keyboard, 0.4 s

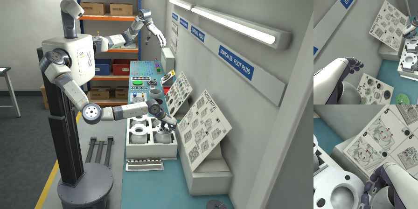R 105 763 1100, 4 100 1, 96 -4 26, 0, tips 17 35 106, 19 56 108, 7 43 70, -10 40 63, -21 40 57. L -5 357 1564, 0 100 0, -81 0 59, 96, tips 15 21 118, 21 -114 119, 4 -115 121, -13 -115 117, -28 -113 96. Base. Camera 929, 2 47 88, 100 -4 0

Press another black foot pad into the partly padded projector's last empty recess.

R> d1 f4 e1 x1
